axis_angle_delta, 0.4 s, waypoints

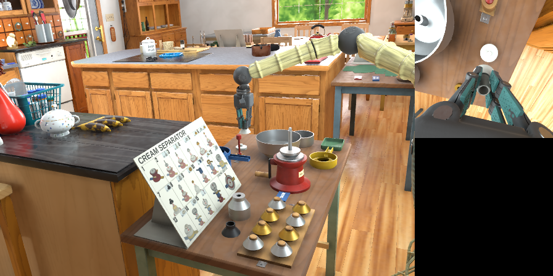R 907 -375 109, 0 -1 -100, 100 4 0, 18. Base. Camera 206 1205 668, 47 -82 -34, -88 -48 -7

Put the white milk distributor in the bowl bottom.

position: -6.9 11.0 6.9; rotation: 0.41 0.91 -0.06 0.5; gripper: 0.9
base: 0.0 0.0 0.0
